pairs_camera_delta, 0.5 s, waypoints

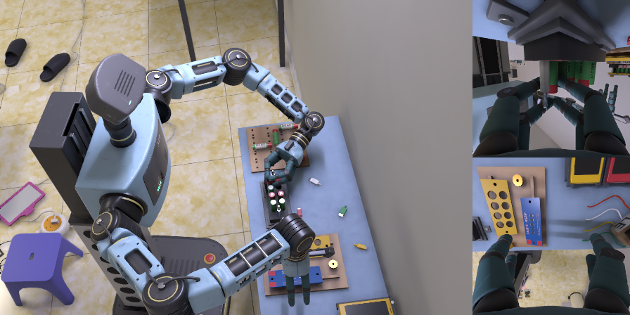R 148 297 1338, 9 60 80, 8 79 -60, 112, tips 19 -66 131, 19 66 131, -19 66 131, -19 -66 131. L 103 63 1610, -61 76 -23, 76 47 -45, 13, tips 19 16 131, 19 -14 130, -19 -3 129, -19 10 130. Base. Camera 1411, -9 -60 -80

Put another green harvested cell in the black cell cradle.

R: position x=+0 y=+0 z=+0 thumb thumb_x=+0 thumb_y=+0 thumb_z=+0 index index_x=+0 index_y=+0 index_z=+0 middle middle_x=+0 middle_y=+0 middle_z=+0 ring ring_x=+0 ring_y=+0 ring_z=+0 | L: position x=+0 y=+2 z=+2 rotation rx=+1.9 ry=+1.2 rz=-1.1 grip=-13 thumb thumb_x=+0 thumb_y=-5 thumb_z=-1 index index_x=+0 index_y=+7 index_z=-3 middle middle_x=+0 middle_y=+4 middle_z=-2 ring ring_x=+0 ring_y=-5 ring_z=-2 | base forward=+0 left=+0 turn_left=+0.0
